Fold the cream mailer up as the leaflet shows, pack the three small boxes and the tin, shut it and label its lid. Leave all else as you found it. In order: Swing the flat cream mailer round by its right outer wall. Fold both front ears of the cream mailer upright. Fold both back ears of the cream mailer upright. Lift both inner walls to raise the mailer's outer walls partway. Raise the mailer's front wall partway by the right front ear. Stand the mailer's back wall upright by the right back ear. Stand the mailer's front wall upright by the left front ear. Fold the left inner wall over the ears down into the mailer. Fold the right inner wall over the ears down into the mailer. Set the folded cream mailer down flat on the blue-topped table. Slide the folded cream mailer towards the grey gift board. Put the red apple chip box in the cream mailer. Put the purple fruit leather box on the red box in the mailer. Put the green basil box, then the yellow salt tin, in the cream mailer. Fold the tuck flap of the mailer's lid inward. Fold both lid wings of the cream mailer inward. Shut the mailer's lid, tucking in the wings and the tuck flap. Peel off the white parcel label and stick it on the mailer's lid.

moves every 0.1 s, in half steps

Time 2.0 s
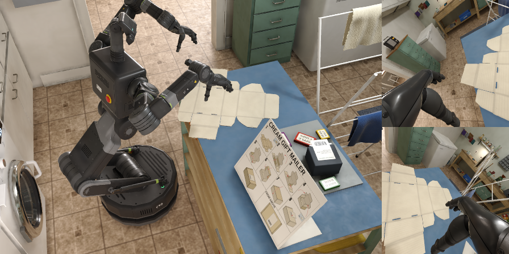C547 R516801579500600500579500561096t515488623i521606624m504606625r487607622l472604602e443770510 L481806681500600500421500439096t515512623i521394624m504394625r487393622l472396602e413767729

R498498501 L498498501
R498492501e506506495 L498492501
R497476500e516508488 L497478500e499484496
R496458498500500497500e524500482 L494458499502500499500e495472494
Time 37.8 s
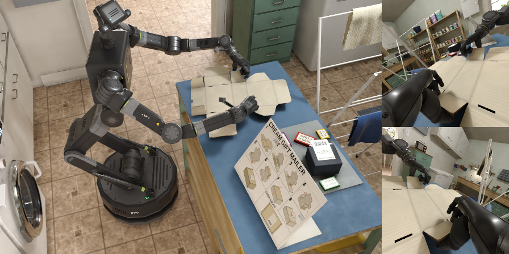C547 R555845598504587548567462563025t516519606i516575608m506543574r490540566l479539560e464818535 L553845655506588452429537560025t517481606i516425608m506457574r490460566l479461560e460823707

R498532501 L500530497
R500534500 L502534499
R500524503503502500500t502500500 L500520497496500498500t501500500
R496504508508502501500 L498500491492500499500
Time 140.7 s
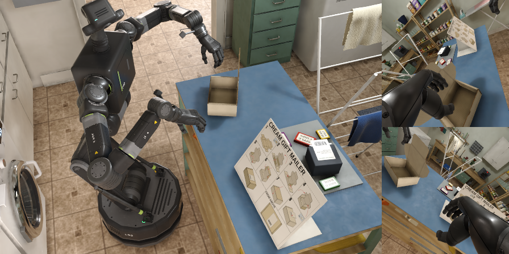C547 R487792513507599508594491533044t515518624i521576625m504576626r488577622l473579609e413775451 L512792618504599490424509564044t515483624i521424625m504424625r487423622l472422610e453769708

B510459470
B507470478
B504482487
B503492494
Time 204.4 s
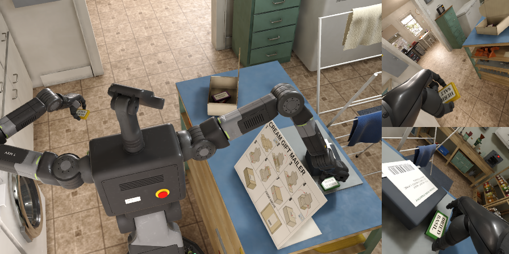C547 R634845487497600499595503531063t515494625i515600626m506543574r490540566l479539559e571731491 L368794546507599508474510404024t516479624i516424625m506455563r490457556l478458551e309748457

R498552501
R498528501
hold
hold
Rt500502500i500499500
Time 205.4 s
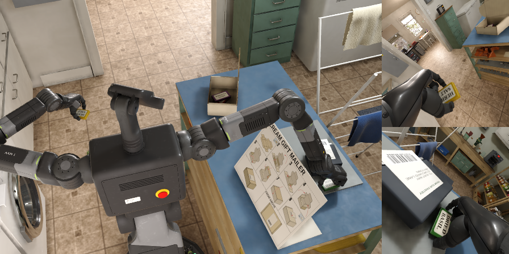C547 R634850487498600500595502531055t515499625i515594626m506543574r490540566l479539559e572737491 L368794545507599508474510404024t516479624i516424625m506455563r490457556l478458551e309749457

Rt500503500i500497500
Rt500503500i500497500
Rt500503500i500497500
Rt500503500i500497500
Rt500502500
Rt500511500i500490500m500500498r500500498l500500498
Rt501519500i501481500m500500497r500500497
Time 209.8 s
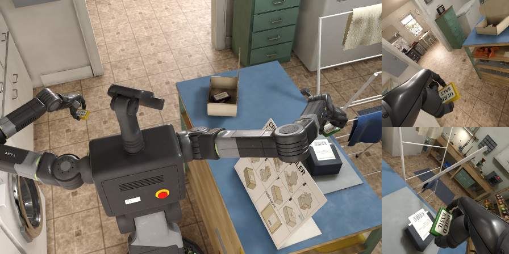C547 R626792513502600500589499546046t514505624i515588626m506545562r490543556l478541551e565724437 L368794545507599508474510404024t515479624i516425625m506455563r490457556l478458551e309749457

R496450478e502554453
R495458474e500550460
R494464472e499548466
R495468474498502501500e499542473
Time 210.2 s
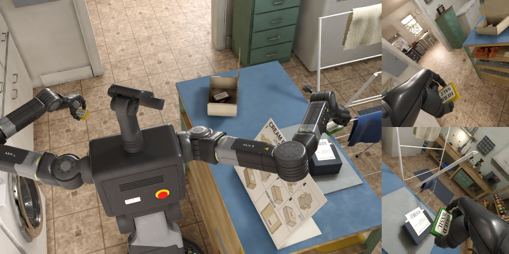C547 R626784508502600500589499545046t514505624i515588626m506545562r490543556l478541551e564735428 L368794545507599508474510404024t515479624i516425625m506455563r490457556l478458551e309749457

R495476476500502503500e500536480 Lt503479495
R494482482e499528486
R496488488e499522488
R497492492e500514493
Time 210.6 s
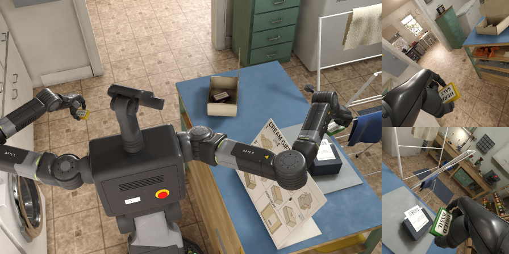C547 R625781504500600500589500545046t514505624i515588626m506545562r490543556l478541551e564741425 L368794545507599508474510404024t516479624i516425625m506455563r490457556l478458551e309749457

hold
hold
hold
R464500532500488500500
R431504561502474499500
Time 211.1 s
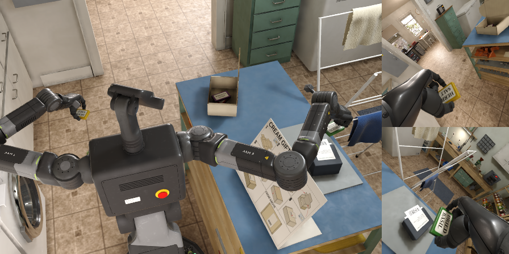C547 R623781505500600500588500547046t514505624i515588626m506545562r490543556l478541551e564742425 L368794545507599508474510404024t516479624i516425625m506455563r490457556l478458551e309748457

R405506580502462499500
R397508586502460499500t502522499
R395510590502458499500
R395510590502458499500
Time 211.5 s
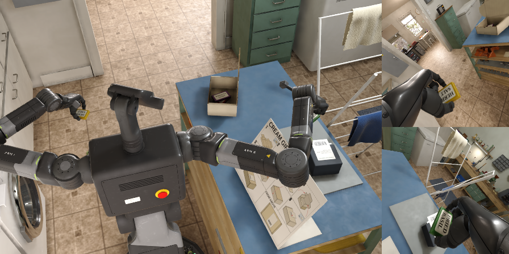C547 R603783523501600501572498570046t514505624i515588626m506545562r490543556l478541551e567743429 L368794545507599508474510404024t516479624i516425625m506455563r490457556l478458551e309748457

R396508588503460500500
R393508584503460500500e525514552
R391508578502466499500e524512555
R385506573502470499500e523508563
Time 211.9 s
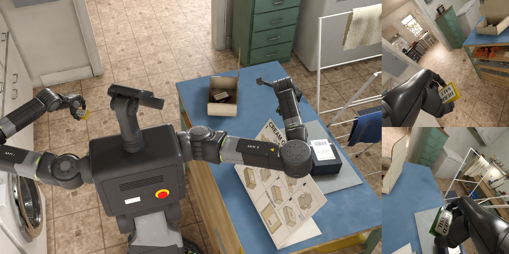C547 R585785538501600503552497585047t514505624i515588626m506545562r490543556l478541551e572745439 L368794545507599508474510404024t516479624i516425625m506455563r490457556l478458551e309749457

R380504567503476500500e521506567
R379504563503478500500e520510575
R378504561503480500500
R379504560503480500500
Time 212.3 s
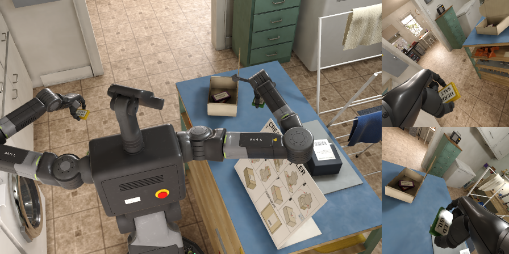C547 R558786554501600505535495593047t514505624i515588626m506545562r490543556l478541551e577746455 L368794545507599508474510404024t516479624i516425625m506455563r490457556l478458551e309749457

R381506561503482500500
R384508566502484499500
R400512577
R414518589
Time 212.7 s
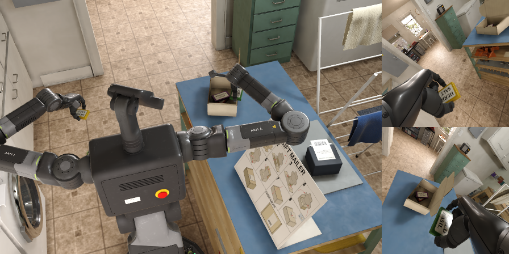C547 R537788566501600506525494597047t514505624i515588626m506545562r490543556l478541551e577752480 L368794545507599508474510404024t516479624i516425625m506455563r490457556l478458551e309749457

R434526604500508503500
R449532615498516501500
R456536620498520501500e434550631
R460538619498522501500e428538616
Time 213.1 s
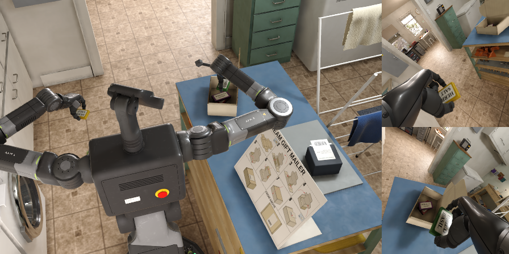C547 R524795591500600504534496594047t514505624i515588626m506545562r490543556l478541551e568763508 L368794546507599508474509404024t516479624i516425625m506455563r490457556l478458551e309749457

R467540618498522501500
R477548611497522500500
R497564598497522500500 Lt501479495
R517580581500522500500
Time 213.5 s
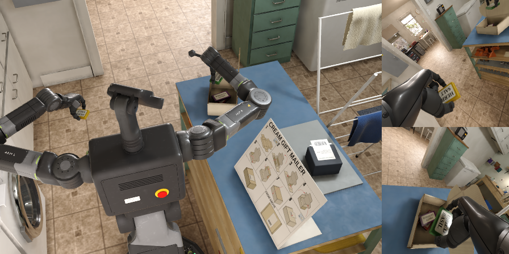C547 R519806614500600501548500588047t514505624i515588626m506545562r490543556l478541551e552770527 L368794546507599508474509404024t516479624i516425625m506455563r490457556l478458551e309749457

R534596560500518500500
R540608545500516500500
R532616528e475536509
R518616514503506500500e481536502
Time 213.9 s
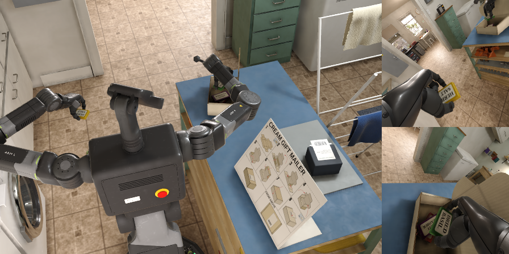C547 R524828624499600499557501582047t514505624i515588626m506545562r490543556l478541551e544777532 L368794546507599508474509404024t516479624i516425625m506455563r490457556l478458551e309749457

R510598503
R506576498502502499500t501517500i501484500
R504538499t500506500i500494500
Rt500499500i500501500
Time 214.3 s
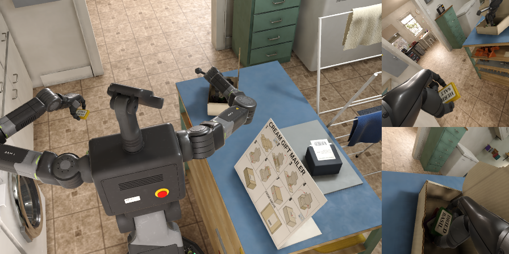C547 R525844625500600499558501581047t514505625i515589626m506545562r490543556l478541551e541783532 L368794546507599508474509404024t516479624i516425625m506455563r490457556l478458551e309749457

Rt500499500i500501500
Rt500498500i500501500
Rt500498500i500502500
R500498497t500494500i500506500m500500502r500499501l500499501
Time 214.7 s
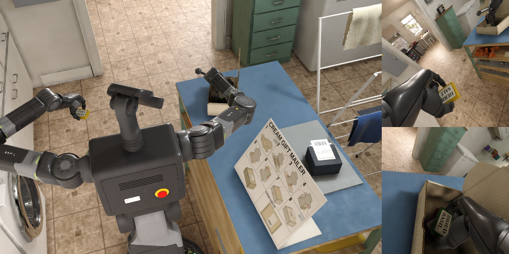C547 R526844625500600500558500581052t514502624i514592626m506545562r490543556l478541551e541783532 L368794546507599508474509404024t516479624i516425625m506455563r490457556l478458551e309749457

Rt501493500i501508500m500499506r500499502l500499504
Ri501505500m500499508r500498506l500499503
Rm500499507r500499504l501499506
R500490497m500500506r500497504l501499504
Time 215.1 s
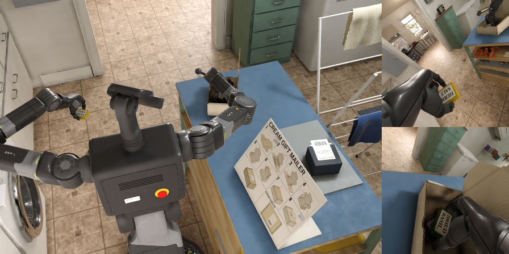C547 R526844625500600500558500581061t515495624i515598626m506543571r490541561l478540556e541783532 L368794546507599508474509404024t516479624i516425625m506455563r490457556l478458551e309749457

R500452497r500498503l501499504
R502408499r500499503
R502386499m500500501
R500396497l500500501
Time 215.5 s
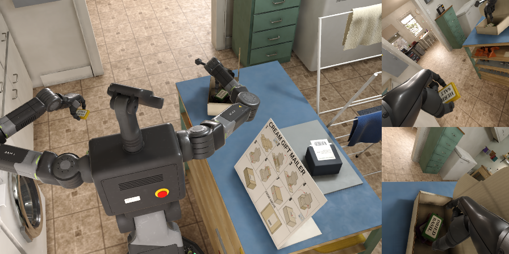C547 R526829625500600500558500581061t515495624i515598626m506544574r490539564l479539559e544778532 L368794546507599508474509404024t516479624i516425625m506455563r490457556l478458551e309749457

R498434497r500501501
Rr500501501
Rr500501501
Rr500500501
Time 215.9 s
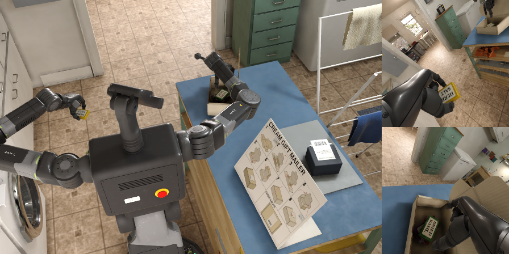C547 R526821625500600500558500581061t515495624i515598626m506543574r490540565l479539560e544775532 L368794546507599508474509404024t516479624i516425625m506455563r490457556l478458551e309749457

hold
R500496497
Re501492502
R501496494
R502496493
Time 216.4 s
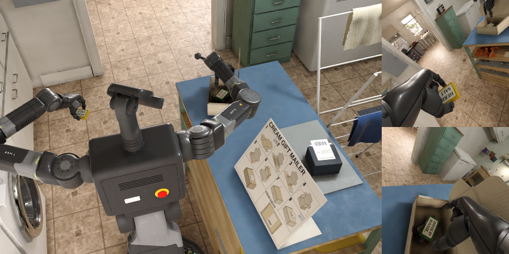C547 R526821625500600500558500581061t515495624i515598626m506543574r490540566l479539560e545774532 L368794546507599508474509404024t516479624i516425625m506455563r490457556l478458551e309749457

hold
hold
hold
R470480480500492500500
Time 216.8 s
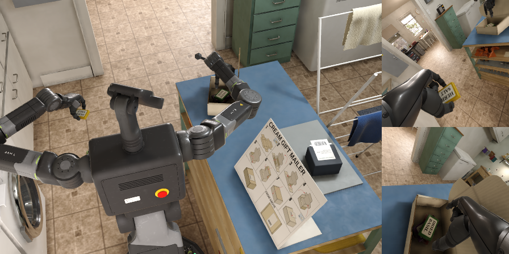C547 R526821624500600500558500581061t515495624i515598626m506543574r490540566l479539560e545774532 L368794546507599508474509404024t516479624i516425625m506455563r490457556l478458551e309749457

R440460461501480502500
R418450442504468502500
R411450427504456502500
R408454417504446502500
